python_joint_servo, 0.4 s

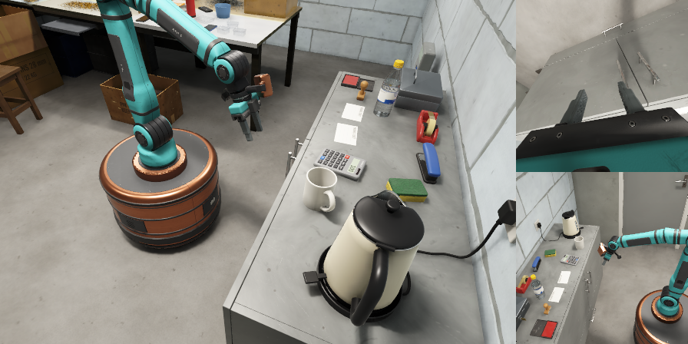R joints -34 -10 123 2 45 -5, 518 310 858, 31 23 -92, -61 79 -1, 57. Camera 1290 -22 1436, -68 31 -67, 39 92 3
arm.servo_j([-0.589, -0.174, 2.138, 0.027, 0.782, -0.082])
arm.gripper.move(0.057)

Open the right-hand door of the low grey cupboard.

arm.servo_j([-0.670, -0.119, 2.177, 0.091, 0.602, -0.164])
